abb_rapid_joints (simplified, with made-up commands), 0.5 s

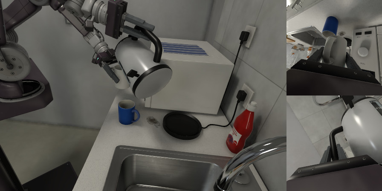R joints 6 -6 131 -103 47 48, 442 -413 1330, 58 -77 -26, 3 34 -94, 23. L joints -33 43 95 -85 -37 54, 449 -254 1108, 16 -81 -56, 98 19 0, 78. Torso joints 766. Camera 55 -835 1421, 58 64 -50, 76 -64 6
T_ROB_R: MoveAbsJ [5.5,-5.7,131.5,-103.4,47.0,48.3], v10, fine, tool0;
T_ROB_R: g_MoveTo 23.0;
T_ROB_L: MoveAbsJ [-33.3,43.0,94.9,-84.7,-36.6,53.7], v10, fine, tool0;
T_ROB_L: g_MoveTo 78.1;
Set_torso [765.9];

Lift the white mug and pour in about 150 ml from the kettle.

T_ROB_R: MoveAbsJ [3.9,-5.5,132.0,-104.2,49.4,48.7], v20, fine, tool0;
T_ROB_R: g_MoveTo 0.3;
T_ROB_L: MoveAbsJ [-33.2,42.7,95.3,-84.4,-36.7,53.3], v10, fine, tool0;
T_ROB_L: g_MoveTo 67.9;
